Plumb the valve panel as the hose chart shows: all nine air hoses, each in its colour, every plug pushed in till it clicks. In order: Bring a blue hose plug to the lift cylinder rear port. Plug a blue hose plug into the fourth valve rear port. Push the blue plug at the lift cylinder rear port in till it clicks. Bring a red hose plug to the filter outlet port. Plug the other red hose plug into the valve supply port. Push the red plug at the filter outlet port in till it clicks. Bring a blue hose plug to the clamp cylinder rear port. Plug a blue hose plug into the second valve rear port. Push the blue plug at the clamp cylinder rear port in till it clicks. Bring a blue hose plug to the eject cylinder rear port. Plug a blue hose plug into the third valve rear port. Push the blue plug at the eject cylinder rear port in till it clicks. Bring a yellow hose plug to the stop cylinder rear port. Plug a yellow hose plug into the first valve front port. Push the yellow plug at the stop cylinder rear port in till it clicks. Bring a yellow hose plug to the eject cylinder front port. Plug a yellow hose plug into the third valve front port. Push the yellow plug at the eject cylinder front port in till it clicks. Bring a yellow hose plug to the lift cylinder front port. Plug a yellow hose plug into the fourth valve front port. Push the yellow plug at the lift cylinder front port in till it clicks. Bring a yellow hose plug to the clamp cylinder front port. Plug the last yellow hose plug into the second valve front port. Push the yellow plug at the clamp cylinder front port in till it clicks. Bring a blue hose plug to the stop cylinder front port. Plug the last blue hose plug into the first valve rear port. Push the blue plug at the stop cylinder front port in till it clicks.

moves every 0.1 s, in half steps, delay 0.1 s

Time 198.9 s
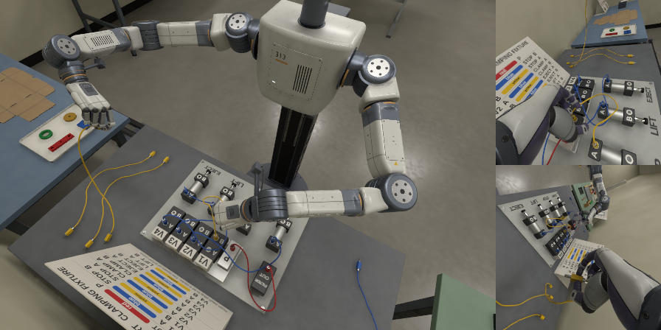C555 R394647382481588456588496453003t517533607i521557607m507545563r490542556l478542551e416627478 L490683333495594534599500514021t515478624i515428625m507457574r491460566l479461559e597647329

R522434423471498515500t503511494i500489494 L484484513500486500500
R522434429474500514500t503513493i499488493 L486486513500486500500
R520428437476500513500t502512493i498489493m500501500 L486486513500486500500
R516422454481498510500t502511494i502490494 L486484515500488500500
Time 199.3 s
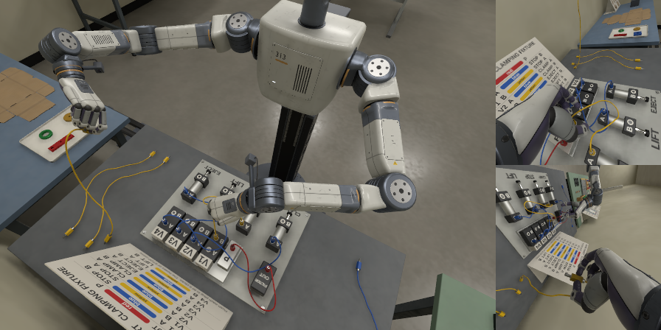C555 R397631364471573438589496455003t518533607i519557608m507545563r490543556l478542551e416628470 L486679335492594533597500524021t515478624i515428625m507457574r491460566l479461559e596645328

R512412468486498505500e497474464 L486484515500488502500
R504406484493498502500t501511494 L486484515500486500500
R501400494498496501500 L486484515500486500500
R504402501498492501500i498489493 L486484515500488500500
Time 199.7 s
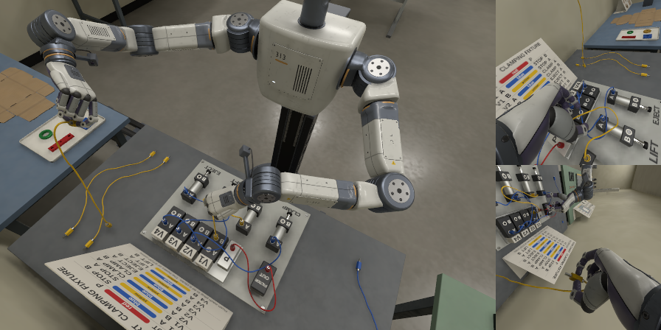C555 R399614357469565431590496456003t518534606i523557608m507545563r490543556l478542551e415623462 L483676338489594532594500533021t515478624i515428625m507457574r491460566l479461559e594645328

R508406502498490501500 L489488512500488500500
R521414505498488501500 L489488512500490500500
R537428507498486501500 L491490512500490500500
R557444512498482501500 L491490510500492500500
